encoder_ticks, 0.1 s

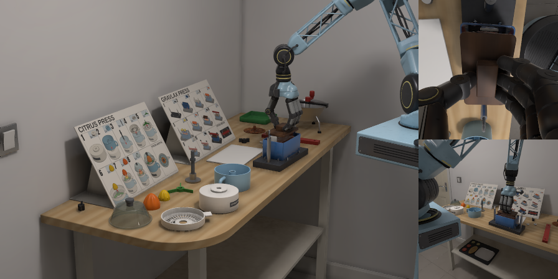R joints 40 42 54 114 135 -50 27, 641 13 156, -3 0 -100, -98 -22 3, 27, tips 0 -28 175, 30 22 178, 0 22 178, -30 22 178. Torso joints 584. Base. Camera -858 1964 813, 67 -68 -28, -71 -70 0
2502,2527,2662,3349,3587,1483,2354,27,0,-28,175,30,22,178,0,22,178,-30,22,178,584,0,0,2048

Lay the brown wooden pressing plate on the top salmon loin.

2494,2538,2649,3349,3575,1493,2361,12,0,-15,171,30,15,176,0,14,176,-30,14,176,584,0,0,2048
